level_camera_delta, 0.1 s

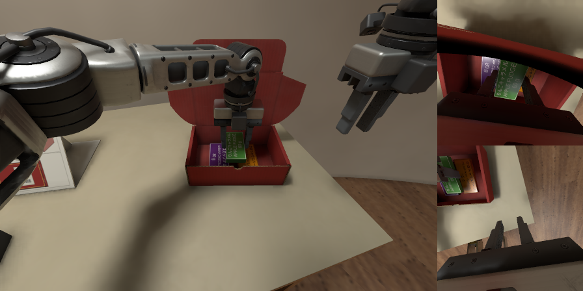R 236 173 248, 0 100 1, 99 0 17, 30. L 45 312 358, 0 100 1, 100 0 0, 51. Base. Head -10 42. Camera 378, 0 67 74, 100 0 0

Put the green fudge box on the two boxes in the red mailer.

L501526500500500500498 B500500500
